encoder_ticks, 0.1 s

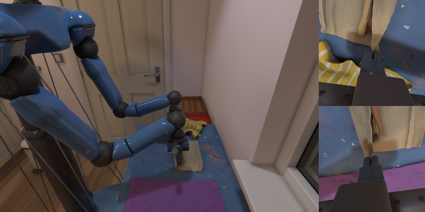R joints -22 20 90 -1 -107 -70, 525 -38 892, 5 0 -100, 100 3 5, 2. L joints -7 14 98 -1 -110 -81, 521 166 897, 5 0 -100, -100 -5 -5, 2. Torso joints 708. Base. Camera 494 -612 1504, -7 87 -48, 100 6 -5
1794,2272,3072,2034,831,1251,2,1973,2212,3168,2042,794,1129,2,708,0,0,2048

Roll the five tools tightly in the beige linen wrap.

1797,2276,3064,2035,837,1256,4,1973,2214,3165,2042,795,1124,3,708,0,0,2048
